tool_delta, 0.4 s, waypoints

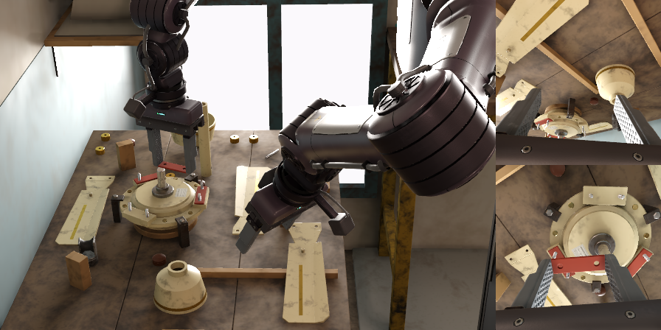R -153 722 1255, 1 100 0, -89 1 45, 57. L 5 715 1021, -33 87 37, -74 0 -67, 80. Base. Camera 861, -2 50 86, 100 3 0

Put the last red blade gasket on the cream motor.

R562539534499500512489 L500500500500500500500 B500500500
